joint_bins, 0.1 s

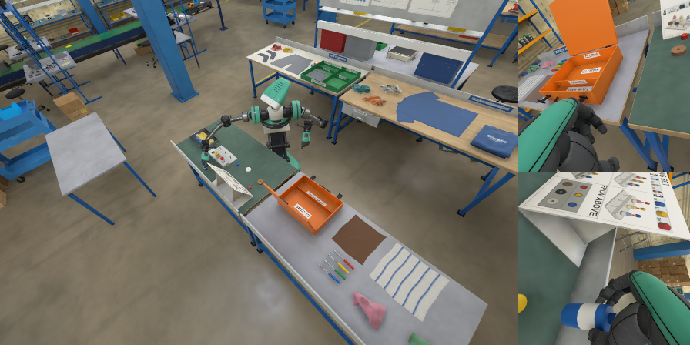R joints 51 90 -44 60 110 -42 -72, 491 -753 127, 21 -50 -84, 93 37 1, 31, tips 15 23 124, 24 69 126, 7 68 125, -10 43 56, -22 41 51. L joints 33 59 -4 136 63 -85 38, 450 203 183, 6 -19 -98, -98 19 -9, 23, tips 15 -21 124, 15 -73 125, 6 -43 74, -10 -40 66, -21 -39 60. Torso joints 196. Base. Camera 1903 -119 1656, -63 -6 -78, 5 99 -12

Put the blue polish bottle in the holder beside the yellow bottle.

126 133 125 130 137 130 124 42 128 128 128 128 128 128 128 128 128 128 128 128 128 128 128 128 128 128 128 128 128 128 59 128 128 128 128 128 128 128 128 128 128 128 128 128 128 128 128 128 128 128
